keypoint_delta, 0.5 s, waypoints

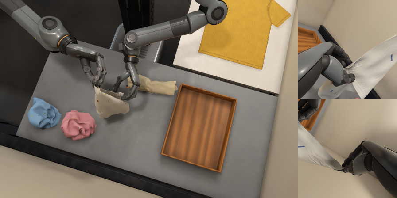R -171 684 194, 21 10 -97, 98 0 21, 0, tips 14 43 124, 24 51 125, 6 51 126, -13 48 121. L -123 909 213, -65 26 -71, -74 0 67, 32, tips 17 -23 124, 26 -71 125, 6 -71 125, -15 -71 121. Base. Camera 1165, 0 98 20, 100 0 0

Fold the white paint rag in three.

R500500500500499501500499501t506529487i498484493m500490495r500500500 L499500499509500493493500507t500495500i500505500m500505500r500505500 B500500500
